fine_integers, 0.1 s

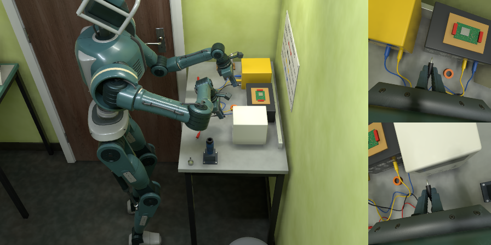R 471 -54 95, 36 5 -93, -22 -97 -14, 11. L 581 155 98, 38 -8 -92, -17 -98 2, 11. Base. Camera 204 -1385 1376, 5 72 -70, 99 -13 -6
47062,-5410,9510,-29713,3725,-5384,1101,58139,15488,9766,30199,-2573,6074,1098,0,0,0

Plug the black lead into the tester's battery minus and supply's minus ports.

47067,-5422,9311,-29678,3508,-5312,26,58119,15402,9366,30115,-2963,6054,46,5,-3,-1
